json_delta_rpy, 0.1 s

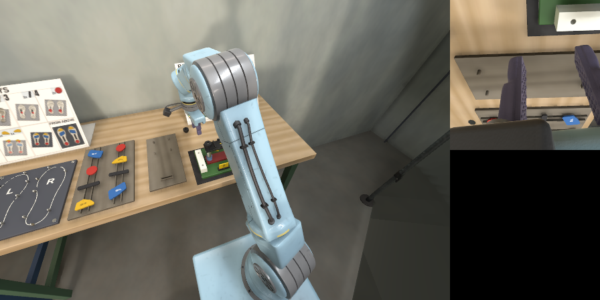R 588 87 998, 0 -1 -100, -98 -18 1, 40. Camera 15 158 1448, 65 -23 -73, -34 -94 0

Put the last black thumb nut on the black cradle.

{"arm": {"position": {"x": 21.5, "y": 9.7, "z": -14.6}, "rotation": {"roll": -0.2, "pitch": -0.1, "yaw": 11.1}}}
